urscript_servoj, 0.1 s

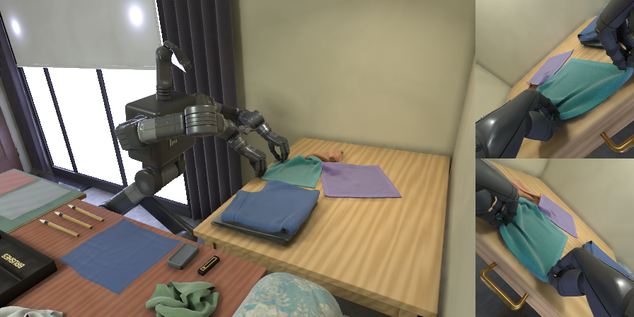R joints 116 5 -112 115 -125 78 -66, 442 61 808, 7 0 -100, 99 8 7, 0, tips 17 47 123, 23 57 127, 4 52 125, -11 43 119, -28 49 109. L joints 36 63 -32 133 36 -66 45, 473 242 797, 20 -4 -98, -96 20 -21, 0, tips 18 -47 121, 20 -61 126, 4 -56 124, -12 -52 122, -28 -54 109. Torso joints 172. Base. Camera 930 -1066 1413, -42 82 -40, 90 43 -7
servoj([2.0187, 0.0939, -1.9567, 2.0134, -2.1896, 1.3661, -1.1436]) # right
rq_move(255) # right
set_thumb([0.017, 0.047, 0.123]) # right
set_index([0.023, 0.057, 0.127]) # right
set_middle([0.004, 0.052, 0.125]) # right
set_ring([-0.011, 0.043, 0.119]) # right
set_little([-0.028, 0.049, 0.109]) # right
servoj([0.6207, 1.1056, -0.5630, 2.3138, 0.6308, -1.1537, 0.7786]) # left
rq_move(255) # left
set_thumb([0.018, -0.047, 0.121]) # left
set_index([0.020, -0.061, 0.126]) # left
set_middle([0.004, -0.056, 0.124]) # left
set_ring([-0.012, -0.052, 0.122]) # left
set_little([-0.028, -0.054, 0.109]) # left
set_torso([0.172])
set_base([0.000, 0.000, 0.0000])

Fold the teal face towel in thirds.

servoj([2.0399, 0.1128, -1.9467, 2.0231, -2.1863, 1.3445, -1.1832]) # right
set_thumb([0.021, 0.083, 0.100]) # right
set_index([0.018, 0.026, 0.112]) # right
set_middle([0.005, 0.039, 0.119]) # right
servoj([0.7205, 1.0842, -0.5684, 2.2944, 0.7479, -1.2602, 0.7351]) # left
set_thumb([0.021, -0.077, 0.102]) # left
set_index([0.020, -0.034, 0.114]) # left
set_middle([0.005, -0.046, 0.120]) # left
set_ring([-0.012, -0.051, 0.122]) # left
